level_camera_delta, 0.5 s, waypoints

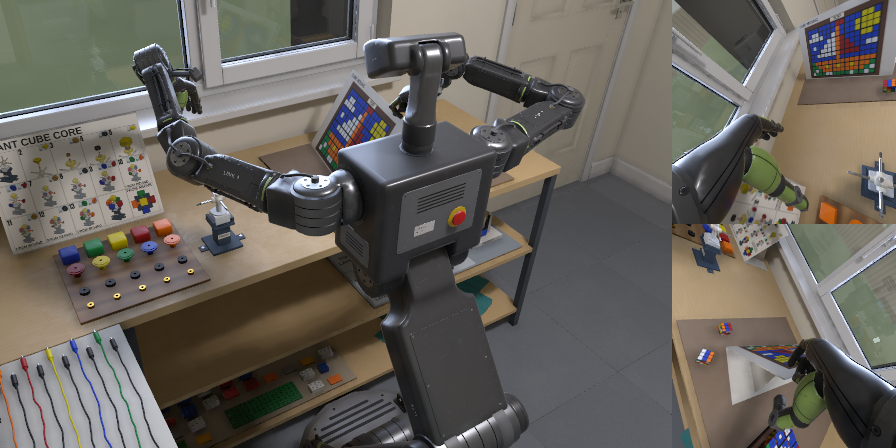R 236 803 1645, 5 99 14, -92 0 39, 29, tips 16 16 107, 16 77 107, 7 44 74, -10 41 66, -21 39 60. L -369 748 1514, 1 100 1, -27 1 -96, 96, tips 15 12 123, 21 -106 124, 4 -106 125, -13 -107 122, -28 -104 102. Base. Camera 1086, 2 58 82, 100 -3 0

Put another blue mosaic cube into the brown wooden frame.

R419665429503472500501t500500500i500501500m500500499r500500500l500500500 L500499500 B500500500
